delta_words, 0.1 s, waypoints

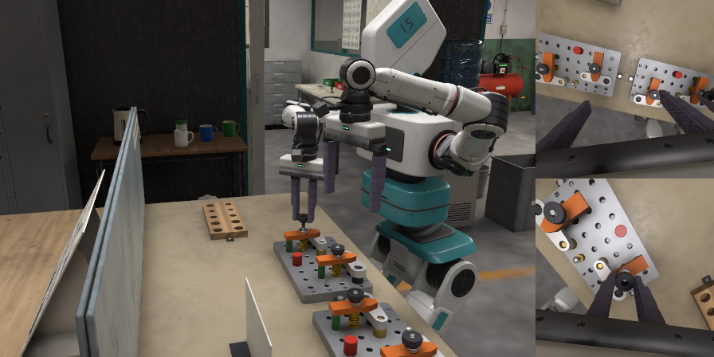R 96 500 1236, 0 100 0, -89 0 46, 33. L 178 350 981, 0 100 0, -57 0 83, 128. Base. Camera 1476, 0 30 95, 100 0 0

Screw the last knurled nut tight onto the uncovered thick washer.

R down 18 tipaway 0 close 33 L right 0 B500500500
